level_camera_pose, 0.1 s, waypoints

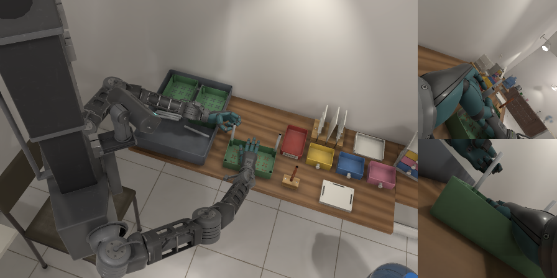R 274 1523 1064, 17 85 50, 19 -52 83, 30, tips 56 104 74, 27 143 97, 4 155 100, -18 144 99. L 205 1367 1128, 60 8 -80, -80 2 -60, 13, tips 17 -27 106, 17 -67 107, 6 -44 74, -10 -40 66. Base. Camera 1500, 5 79 61, 100 -6 0
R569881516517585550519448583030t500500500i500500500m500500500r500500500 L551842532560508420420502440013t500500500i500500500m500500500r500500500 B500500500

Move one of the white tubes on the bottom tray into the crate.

R567887515516586548521450584014i500491510m500495504r499495504 L550842531560509420420501440006t500495500i500505500
